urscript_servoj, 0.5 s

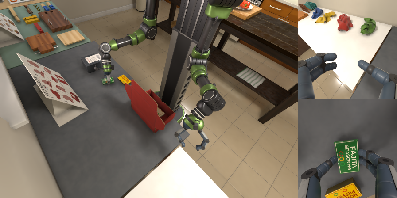R joints 8 -5 93 39 -76 96, 471 -208 24, 9 -3 -100, -37 -93 0, 48, tips 0 -31 145, 12 34 147, -12 35 146. L joints 47 -6 115 41 -75 57, 475 531 216, 55 56 -62, 57 -80 -21, 45, tips 0 32 130, 12 -31 131, -12 -30 131. Torso joints 770. Base. Camera 798 542 864, -44 -41 -80, -76 65 8
servoj([0.1312, -0.0867, 1.6281, 0.6760, -1.3189, 1.6815]) # right
rq_move(157) # right
set_thumb([0.000, -0.031, 0.145]) # right
set_index([0.012, 0.034, 0.147]) # right
set_middle([-0.012, 0.035, 0.146]) # right
servoj([0.8123, -0.1047, 2.0068, 0.7122, -1.3115, 0.9912]) # left
rq_move(164) # left
set_thumb([0.000, 0.032, 0.130]) # left
set_index([0.012, -0.031, 0.131]) # left
set_middle([-0.012, -0.030, 0.131]) # left
set_torso([0.770])
set_base([0.000, 0.000, 0.0000])

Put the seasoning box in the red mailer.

servoj([-0.1928, -0.2295, 1.8923, 0.6199, -1.1798, 1.9222]) # right
rq_move(186) # right
set_thumb([0.000, -0.009, 0.138]) # right
set_index([0.012, 0.010, 0.141]) # right
set_middle([-0.012, 0.017, 0.143]) # right
servoj([0.8113, -0.1040, 2.0058, 0.7115, -1.3111, 0.9921]) # left
set_base([0.000, 0.000, -0.0002])
